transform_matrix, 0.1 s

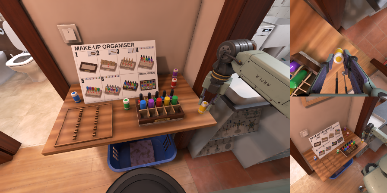R 607 -276 79, 1 0 -100, -61 -79 0, 28. Base. Camera 238 1 476, 72 1 -70, 1 -100 0
matrix: 0.790 -0.613 0.005 0.607 -0.613 -0.790 -0.003 -0.276 0.006 -0.001 -1.000 0.079; gripper: 0.028
base: 0.000 0.000 0.000

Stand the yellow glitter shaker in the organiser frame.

matrix: 0.796 -0.606 0.003 0.601 -0.606 -0.796 -0.001 -0.242 0.003 -0.001 -1.000 0.109; gripper: 0.018
